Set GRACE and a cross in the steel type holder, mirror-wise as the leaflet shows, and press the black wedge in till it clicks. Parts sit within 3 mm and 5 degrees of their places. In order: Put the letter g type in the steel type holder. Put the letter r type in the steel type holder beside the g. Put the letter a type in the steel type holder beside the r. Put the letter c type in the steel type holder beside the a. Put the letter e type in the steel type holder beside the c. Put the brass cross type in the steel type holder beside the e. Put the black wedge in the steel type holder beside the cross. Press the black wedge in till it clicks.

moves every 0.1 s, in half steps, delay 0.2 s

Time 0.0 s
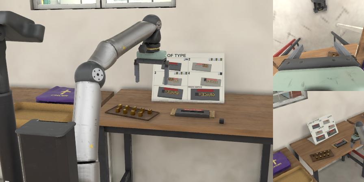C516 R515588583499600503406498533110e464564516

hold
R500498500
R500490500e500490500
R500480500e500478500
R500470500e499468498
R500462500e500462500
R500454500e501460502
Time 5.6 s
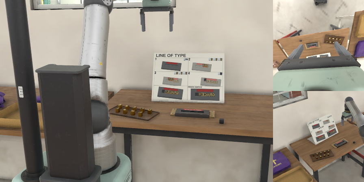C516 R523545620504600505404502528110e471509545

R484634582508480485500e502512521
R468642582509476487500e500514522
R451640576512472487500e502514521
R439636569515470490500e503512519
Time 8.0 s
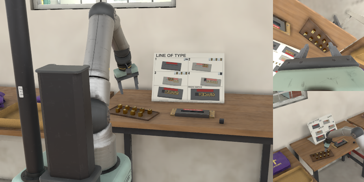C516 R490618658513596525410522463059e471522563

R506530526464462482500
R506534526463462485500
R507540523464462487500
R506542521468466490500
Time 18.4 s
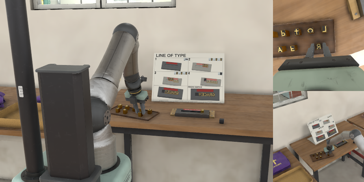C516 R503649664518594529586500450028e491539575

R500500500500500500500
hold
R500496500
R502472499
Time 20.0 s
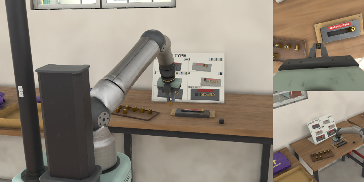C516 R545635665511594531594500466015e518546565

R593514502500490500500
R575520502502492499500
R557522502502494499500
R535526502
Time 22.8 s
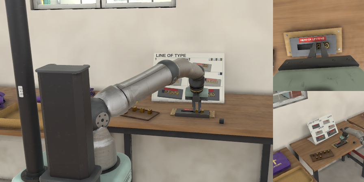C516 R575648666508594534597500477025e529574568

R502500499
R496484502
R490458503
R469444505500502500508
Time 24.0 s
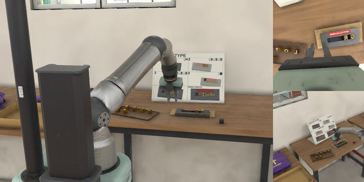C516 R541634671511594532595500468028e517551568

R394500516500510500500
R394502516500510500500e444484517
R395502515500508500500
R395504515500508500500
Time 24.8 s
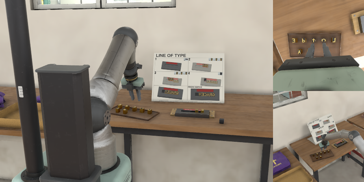C516 R494635678515594531590500456028e490543577

R424516510500506500500
R447522507500504500500
R467526506
R484522504
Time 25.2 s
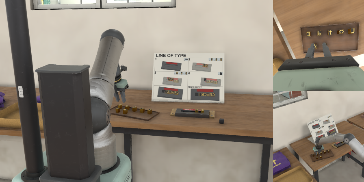C516 R475638681517594530587500451028e477545581

hold
R500502500
hold
R500500500
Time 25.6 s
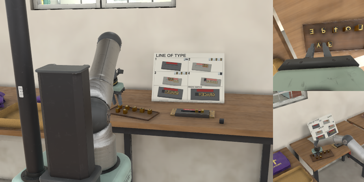C516 R472642682517594530587500451028e474548583

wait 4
R500516500500502500500e507510505
R500530500e506518508
R500532500e501516506
R497524499e498512505
R498514501e499506503
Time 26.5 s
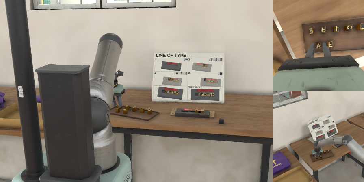C516 R472646682517594530587500450028e475551584

R501506502e499504503
R500502500
hold
hold
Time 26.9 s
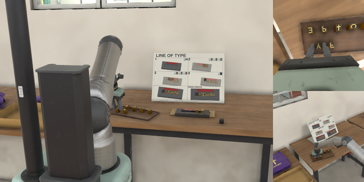C516 R472649682517594530587500450028e475552585

R500500500500500500472
hold
hold
hold
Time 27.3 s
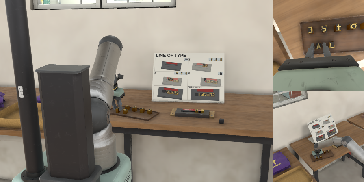C516 R472649682517594530587500450020e475552585

R502494499
R502472499
R509446500
R538442496500496500500
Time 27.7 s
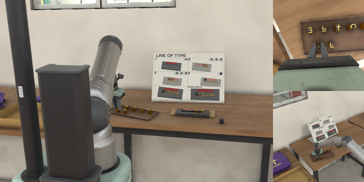C516 R472646681517594530587500450015e475550584

R573452490498492501500
R594468486499492503500
R600482485501492502500
R603492486500492500500
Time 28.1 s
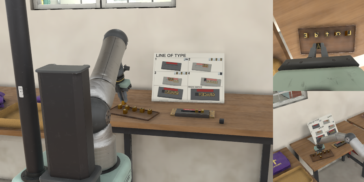C516 R486636680515594530589500454015e484544579

R603494486500492500500
R603494486500490500500
R603496486500490500500
R603498486500492500500e564516481
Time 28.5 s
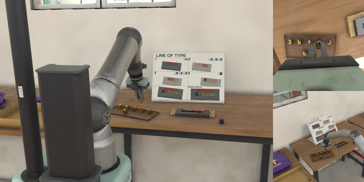C516 R506634677514594531591500459015e494543576

R603500486500492500500e564522481
R603502486500490500500
R603504486500490500500
R603506486502492499500
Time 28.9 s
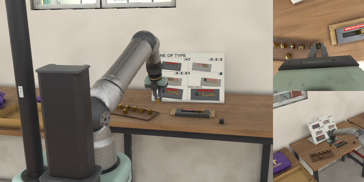C516 R532634673511594532594500467015e511548571

R603508486502492499500
R599510488500492500500
R593514489500492500500
R578518490501494497500
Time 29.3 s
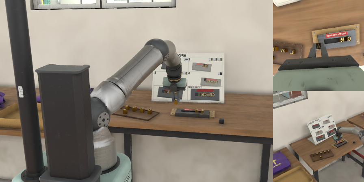C516 R552636670509594533596500472015e519554568

R558522491501496497500
R534528496
R517528498500498500500
R506518499
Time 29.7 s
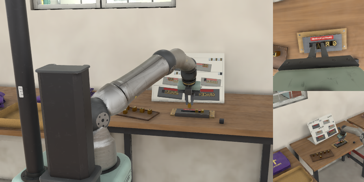C516 R568641668508594533597500477015e526566568

hold
hold
hold
hold
hold
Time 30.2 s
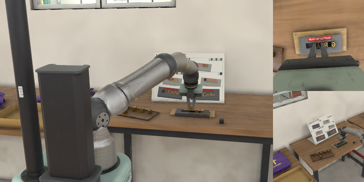C516 R568643668508594533597500477015e527568568

hold
R499508498
R499516498
R501514502
R502508504
R501508502
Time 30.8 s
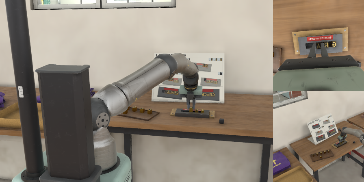C516 R568645668508594533597500477015e527568568

R504510498
R512510496
R518506495
R513502498
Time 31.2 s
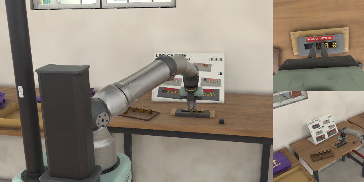C516 R570648668508594533597500477015e528571569

R505502497
R502502499
hold
hold
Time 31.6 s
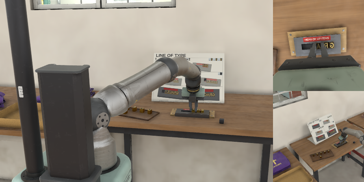C516 R571648667508594533597500477015e528572568

R500504500500500500510
R500504500500500500505
hold
hold
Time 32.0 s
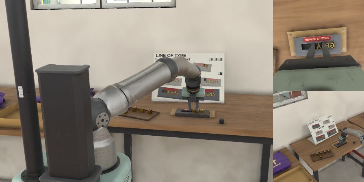C516 R571648667508594534597500478023e528572569

R498494501
R494472501500498500500
R486448503500492500508
R454442508497474499500e495466491
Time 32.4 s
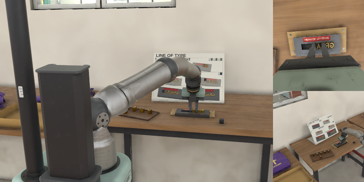C516 R571646667508594533598500478020e528570568

R421452513496458497500
R401470517497448495500
R395484518497442495500
R394492520496442497500
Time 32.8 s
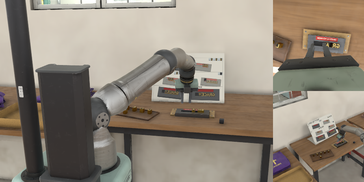C516 R556636670501594533600497506028e526562567

R393496519497442499500
R393500519498440501500
R395504518497440504500
R395508518498442505500
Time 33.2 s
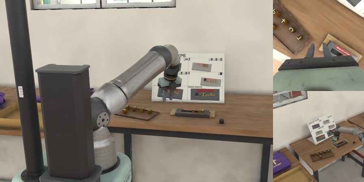C516 R532635674488595528587496550028e521561570

R399512518500444504500
R415516514500452504500
R434520511500464504500
R457524508500476504500
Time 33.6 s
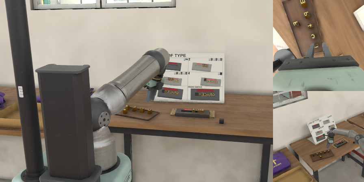C516 R512637677476595521562499579028e516566576

R478524505502486504500e497528508
R490516503
R499504498500500500500
R500500500
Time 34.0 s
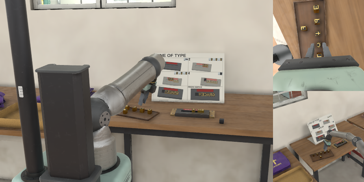C516 R504642679470594517548500588028e513573580

hold
hold
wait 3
R500516500500502500500
R498530501500504500500
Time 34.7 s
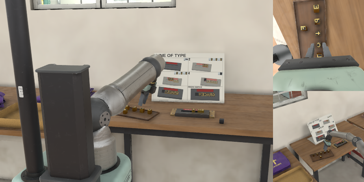C516 R504642679470594517548500588028e512573580

R500532500
R499526498
R500518500
R500508500500500500472
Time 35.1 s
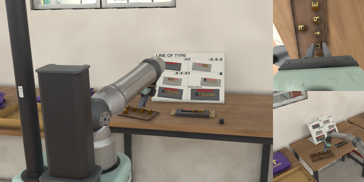C516 R504647679470594517550500587028e513576580

hold
hold
hold
hold
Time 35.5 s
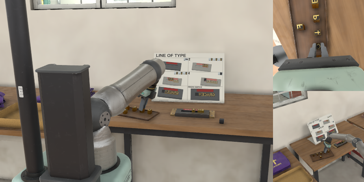C516 R504649679470594517550500587015e513576580

hold
R500494500
R500470500
R508448498500506500500
R539442493499524498500
R575450489499544494500
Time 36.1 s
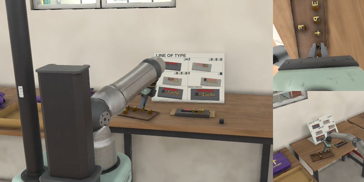C516 R504645679471594517550500586015e513575580

R591468485499554494500
R595482483500558496500
R597492484501560497500
R600496485502560499500e522482473
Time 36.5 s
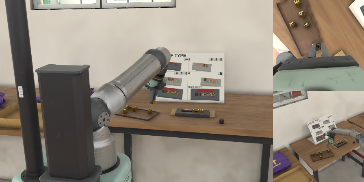C516 R523635676483595526580498560015e519562573

R599502483502560499500e523492479
R599504483503558501500
R596506485504558503500
R592512487502556504500
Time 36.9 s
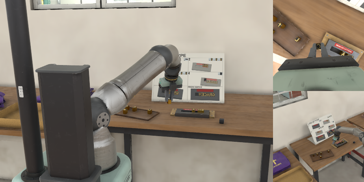C516 R545635672497595532598497518015e524560568

R577520488501546502500
R558524491503534501500
R535528493503522501500
R519528497501510502500
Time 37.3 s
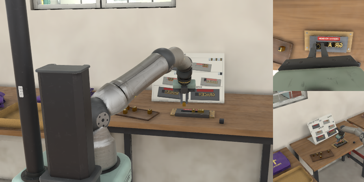C516 R562639669506594533598500482015e526564568

R506518499500504500500
hold
R500500500
hold
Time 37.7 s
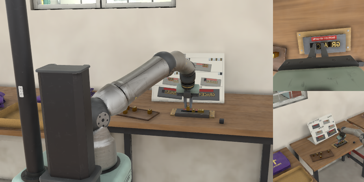C516 R564644669508594533597500477015e526566568

R500500500
hold
hold
hold
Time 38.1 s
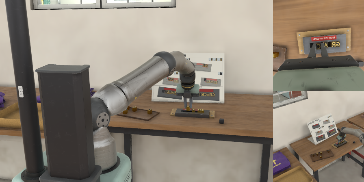C516 R565643669508594533597500477015e526566568

R500506500
R500514500
R499512503
R499506503
R502508499
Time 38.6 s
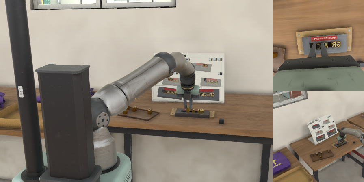C516 R564646669508594533597500477015e526567569

R505510497
R512508496
R515506495
R512506496
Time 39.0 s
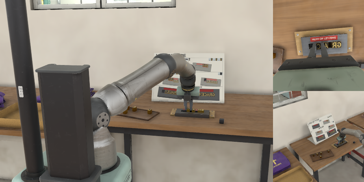C516 R565647669508594533597500477015e526568569

R506502499
R502500499
hold
hold
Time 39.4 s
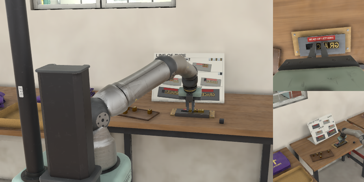C516 R567648668508594533597500477015e527570569

R500500500500500500510
R500500500500500500505
R500496500
R496474502
R487450505500502500508
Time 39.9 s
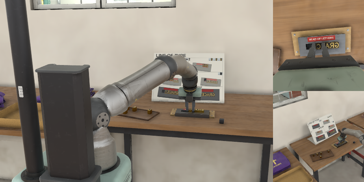C516 R567648668508594533597500477020e527570569

R457446513500504500500
R426456522498506501500
R410472526498508501500
R406484528500508500500e458466515
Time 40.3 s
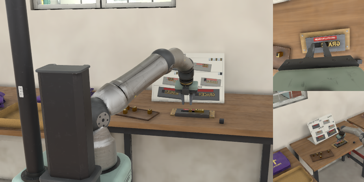C516 R561638670508594533597500475028e525563569

R403490529500508500500e457474517
R403494529500508500500
R403496529500508500500
R403498529500510500500
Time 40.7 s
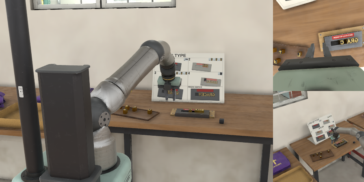C516 R537635677511594532595500468028e512554573

R403498529500510500500
R403500529500508500500
R405502528500508500500
R403504529500508500500
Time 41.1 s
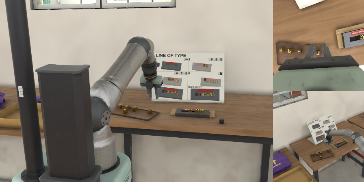C516 R515634684513594532592500462028e499553579

R403504529500508500500
R405506528500508500500
R405508528500508500500e444534526
R411512527500508500500
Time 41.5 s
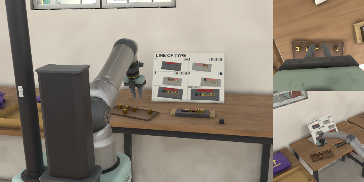C516 R496635690515594531590500457028e489555584

R426516522500508500500
R441518517500506500500
R463522512
R479524508
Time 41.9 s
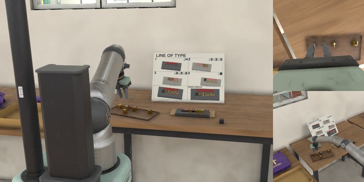C516 R478638695517594529587500451028e477563589

R491516505
hold
hold
hold
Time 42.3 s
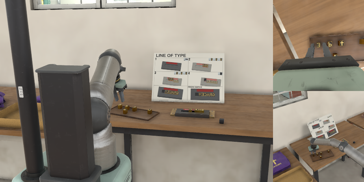C516 R474642697517594529587500451028e472568591

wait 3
R500516500
R500530500
R500532500
R500524500502500499500
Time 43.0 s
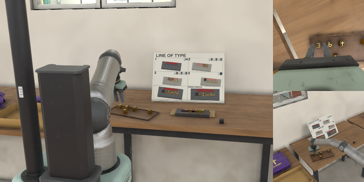C516 R474644696517594529587500451028e472569591

R500516500
hold
R500502500
R500500500500500500472
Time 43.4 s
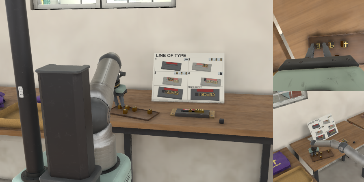C516 R474649697517594530587500451028e472571592

hold
hold
hold
R500494500
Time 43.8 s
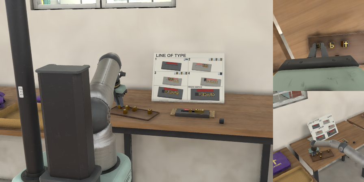C516 R474649696517594530587500451015e472571592

R502470499
R510444497
R543440487500496500500
R578454476498492501500
R597470471498492501500
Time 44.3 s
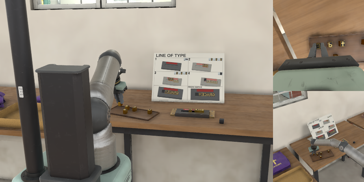C516 R476641696517594530587500451015e475564590

R599482470500490500500
R600490467500490500500e574468469
R604494467498490501500
R605498469498490501500
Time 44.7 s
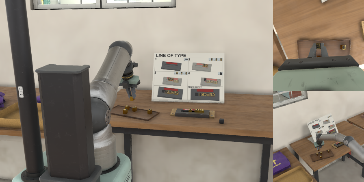C516 R497635689515594531591500458015e490554583

R603498468500490500500
R603498468500492500500
R603502468500492500500
R603506468500490500500
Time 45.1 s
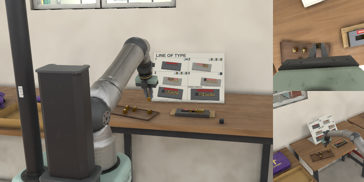C516 R520634682512594532594500465015e504553577

R603506468500490500500
R601508469500490500500
R595514472502490499500
R580518477502492499500
